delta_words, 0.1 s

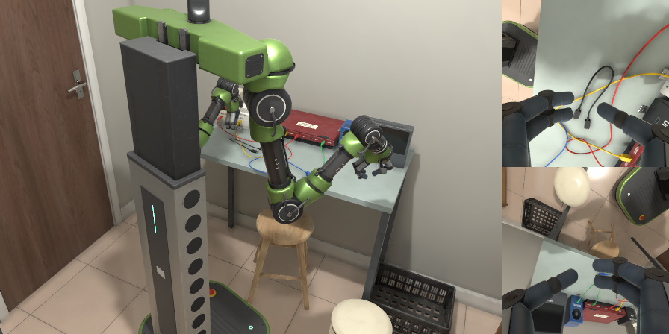R 426 806 1238, -3 95 31, -99 0 -11, 18, tips 0 -18 130, 12 17 131, -12 17 131. L -57 895 1762, 2 100 -1, 27 0 96, 28, tips 0 23 129, 12 -22 131, -12 -22 131. Base. Camera 1003, 1 53 85, 100 -2 0

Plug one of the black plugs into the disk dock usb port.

R left 1 up 1 away 1 tipaway 0t500500500i500500500m500500500 L left 1 tipaway 0 open 1t500500500i500500500m500500500 B503475461
